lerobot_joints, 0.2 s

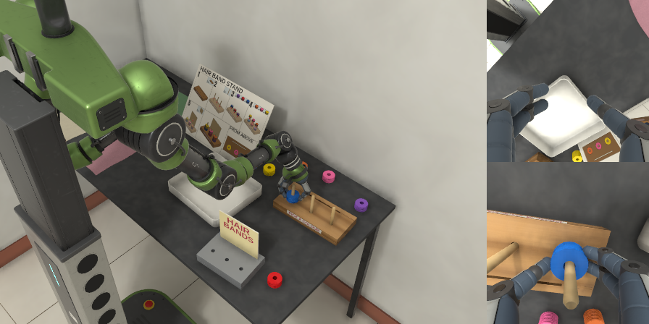R joints -7 27 53 -41 -75 -91, 633 -223 850, 0 0 -100, -30 95 0, 39, tips 0 -28 145, 12 27 147, -12 29 146. L joints -17 -20 132 -34 -91 -125, 360 202 993, 0 0 -100, 71 71 0, 50, tips 0 34 145, 12 -33 146, -12 -33 146. Torso joints 746. Base. Camera -394 -983 2214, 52 51 -69, 70 -71 0
{"right_j1.pos": -7.1, "right_j2.pos": 26.8, "right_j3.pos": 53.2, "right_j4.pos": -40.9, "right_j5.pos": -75.5, "right_j6.pos": -91.4, "right_grip.pos": 31, "right_thumb_x.pos": 0.0, "right_thumb_y.pos": -27.6, "right_thumb_z.pos": 144.9, "right_index_x.pos": 11.5, "right_index_y.pos": 27.2, "right_index_z.pos": 146.6, "right_middle_x.pos": -11.5, "right_middle_y.pos": 28.9, "right_middle_z.pos": 146.3, "left_j1.pos": -16.8, "left_j2.pos": -20.0, "left_j3.pos": 132.2, "left_j4.pos": -34.4, "left_j5.pos": -90.6, "left_j6.pos": -125.1, "left_grip.pos": 40, "left_thumb_x.pos": 0.0, "left_thumb_y.pos": 34.0, "left_thumb_z.pos": 145.0, "left_index_x.pos": 11.5, "left_index_y.pos": -33.1, "left_index_z.pos": 146.4, "left_middle_x.pos": -11.5, "left_middle_y.pos": -33.1, "left_middle_z.pos": 146.4, "t1.pos": 746.3, "forward.pos": 0.0, "left.pos": 0.0, "turn_left.pos": 0.0}

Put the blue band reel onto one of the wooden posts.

{"right_j1.pos": -7.1, "right_j2.pos": 27.5, "right_j3.pos": 50.2, "right_j4.pos": -41.3, "right_j5.pos": -73.6, "right_j6.pos": -89.9, "right_grip.pos": 19, "right_thumb_x.pos": 0.0, "right_thumb_y.pos": -17.6, "right_thumb_z.pos": 142.4, "right_index_x.pos": 11.5, "right_index_y.pos": 18.3, "right_index_z.pos": 144.6, "right_middle_x.pos": -11.5, "right_middle_y.pos": 20.8, "right_middle_z.pos": 144.5, "left_j1.pos": -16.8, "left_j2.pos": -20.0, "left_j3.pos": 132.2, "left_j4.pos": -34.4, "left_j5.pos": -90.6, "left_j6.pos": -125.1, "left_grip.pos": 39, "left_thumb_x.pos": 0.0, "left_thumb_y.pos": 34.4, "left_thumb_z.pos": 144.8, "left_index_x.pos": 11.5, "left_index_y.pos": -32.8, "left_index_z.pos": 146.3, "left_middle_x.pos": -11.5, "left_middle_y.pos": -32.8, "left_middle_z.pos": 146.3, "t1.pos": 746.3, "forward.pos": 0.0, "left.pos": 0.0, "turn_left.pos": 0.0}
